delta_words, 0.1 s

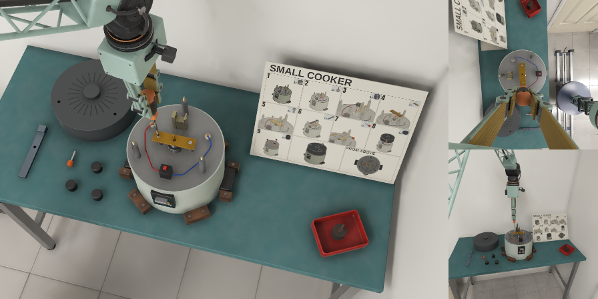R -168 1025 618, 2 100 -2, -41 -1 -91, 32. Base. Camera 2141, 0 90 44, 100 0 0

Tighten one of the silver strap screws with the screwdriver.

R down 3 away 1 cw 20 close 31 B500500500
